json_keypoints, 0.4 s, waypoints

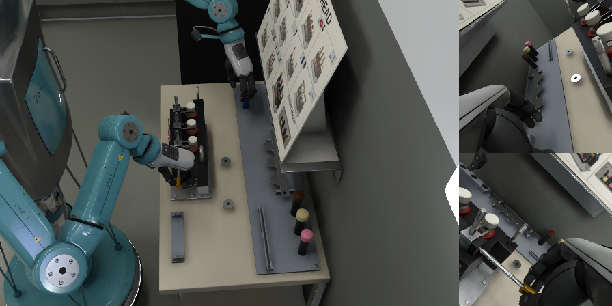R 412 -148 140, 0 1 -100, 100 -2 0, 10, tips 15 33 124, 24 58 125, 6 58 126. L 584 174 114, 0 0 -100, -47 88 0, 43, tips 15 -21 124, 24 -79 126, 7 -79 126. Base. Camera 447 -846 1075, 7 64 -77, 100 -9 2
{"right": {"points": [412.2, -149.2, 260.1, 396.9, -147.9, 140.2, 427.1, -148.4, 140.1], "thumb": [15.2, 32.7, 124.3], "index": [23.6, 58.0, 125.1], "middle": [6.4, 57.8, 125.9]}, "left": {"points": [583.9, 174.8, 233.5, 569.2, 202.3, 113.4, 598.6, 146.5, 113.6], "thumb": [15.0, -20.9, 124.4], "index": [23.8, -78.6, 125.6], "middle": [6.6, -79.3, 125.6]}, "base": [0.0, 0.0, 0.000]}

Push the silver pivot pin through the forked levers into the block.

{"right": {"points": [412.5, -102.3, 260.0, 402.4, -100.7, 140.1, 422.4, -101.1, 140.0], "thumb": [17.8, 53.7, 117.2], "index": [21.8, 48.2, 121.4], "middle": [5.3, 46.7, 120.5]}, "left": {"points": [610.6, 211.2, 196.8, 594.5, 232.2, 76.6, 629.2, 189.5, 77.1], "thumb": [15.1, -23.9, 123.4], "index": [23.9, -70.8, 125.1], "middle": [6.5, -71.4, 125.6]}, "base": [-0.2, 0.0, 0.000]}
